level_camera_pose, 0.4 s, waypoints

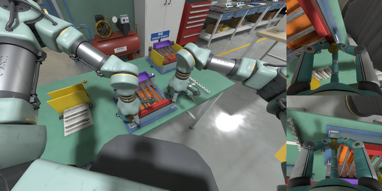R 167 434 365, 0 100 0, -99 0 -12, 21, tips 0 -18 146, 16 8 146, -18 11 147. L -54 435 245, 0 100 0, 59 0 -81, 21, tips 0 17 144, 18 -12 146, -17 -6 145. Base. Camera 1335, 0 75 66, 100 0 0
R542609341500600500401500488021t500500500i500500500m500500500 L487609311500600500559500419021t500500500i500500500m500500500 B500500500

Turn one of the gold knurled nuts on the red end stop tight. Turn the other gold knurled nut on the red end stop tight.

R542609341500600500401500489025t500497500i501501500m497501500 L487609311500600499558499418025t500503500i502498500m497500500
